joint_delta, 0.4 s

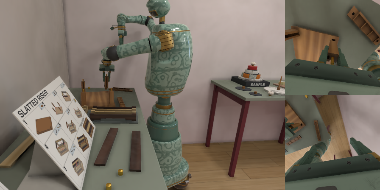R joints 166 63 -147 119 -96 107 -172, 362 -344 372, 0 -1 -100, -1 -100 1, 110. L joints 80 -2 -91 76 105 -104 37, 450 -71 118, 5 1 -100, -96 -28 -5, 27. Torso joints 377. Base. Camera 181 1414 485, -1 -95 -31, -100 0 4

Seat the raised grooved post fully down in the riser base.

L506497514475537489484490 B500500500
